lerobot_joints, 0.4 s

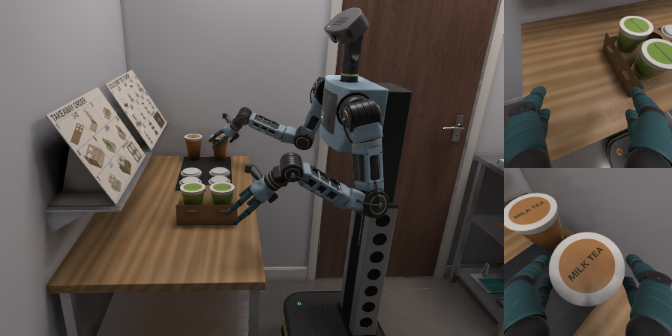R joints 7 21 17 99 -4 -72 122, 522 -527 111, 50 -50 -71, -71 -71 0, 106, tips 19 -61 131, 19 61 131, -19 61 131, -19 -61 131. L joints -14 12 20 133 37 -81 67, 449 292 150, 67 -24 -71, -34 -94 0, 112, tips 19 66 131, 19 -66 131, -19 -66 131, -19 66 131. Torso joints 793. Base. Camera 488 1390 717, -6 -93 -37, -100 6 2
{"right_j1.pos": 6.6, "right_j2.pos": 21.5, "right_j3.pos": 16.5, "right_j4.pos": 99.0, "right_j5.pos": -3.6, "right_j6.pos": -72.2, "right_j7.pos": 121.7, "right_grip.pos": 95, "right_thumb_x.pos": 18.8, "right_thumb_y.pos": -61.3, "right_thumb_z.pos": 130.8, "right_index_x.pos": 18.6, "right_index_y.pos": 61.0, "right_index_z.pos": 131.2, "right_middle_x.pos": -18.6, "right_middle_y.pos": 60.6, "right_middle_z.pos": 131.3, "right_ring_x.pos": -18.6, "right_ring_y.pos": -60.7, "right_ring_z.pos": 131.1, "left_j1.pos": -13.8, "left_j2.pos": 11.5, "left_j3.pos": 20.1, "left_j4.pos": 132.9, "left_j5.pos": 37.4, "left_j6.pos": -81.0, "left_j7.pos": 66.6, "left_grip.pos": 100, "left_thumb_x.pos": 18.7, "left_thumb_y.pos": 66.1, "left_thumb_z.pos": 131.2, "left_index_x.pos": 18.6, "left_index_y.pos": -66.3, "left_index_z.pos": 131.1, "left_middle_x.pos": -18.6, "left_middle_y.pos": -66.3, "left_middle_z.pos": 131.2, "left_ring_x.pos": -18.6, "left_ring_y.pos": 66.1, "left_ring_z.pos": 131.2, "t1.pos": 793.5, "forward.pos": 0.0, "left.pos": 0.0, "turn_left.pos": 0.0}

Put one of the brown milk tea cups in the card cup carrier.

{"right_j1.pos": 7.2, "right_j2.pos": 21.9, "right_j3.pos": 16.3, "right_j4.pos": 96.0, "right_j5.pos": -3.4, "right_j6.pos": -69.5, "right_j7.pos": 122.0, "right_grip.pos": 95, "right_thumb_x.pos": 19.0, "right_thumb_y.pos": -61.8, "right_thumb_z.pos": 130.7, "right_index_x.pos": 18.6, "right_index_y.pos": 60.8, "right_index_z.pos": 131.1, "right_middle_x.pos": -18.6, "right_middle_y.pos": 61.2, "right_middle_z.pos": 131.3, "right_ring_x.pos": -18.6, "right_ring_y.pos": -61.3, "right_ring_z.pos": 131.2, "left_j1.pos": -13.8, "left_j2.pos": 11.5, "left_j3.pos": 20.1, "left_j4.pos": 132.9, "left_j5.pos": 37.4, "left_j6.pos": -81.0, "left_j7.pos": 66.6, "left_grip.pos": 100, "left_thumb_x.pos": 18.6, "left_thumb_y.pos": 65.9, "left_thumb_z.pos": 131.5, "left_index_x.pos": 18.6, "left_index_y.pos": -66.4, "left_index_z.pos": 130.8, "left_middle_x.pos": -18.6, "left_middle_y.pos": -66.1, "left_middle_z.pos": 130.7, "left_ring_x.pos": -18.6, "left_ring_y.pos": 66.0, "left_ring_z.pos": 130.6, "t1.pos": 793.4, "forward.pos": 0.0, "left.pos": -0.1, "turn_left.pos": 0.0}
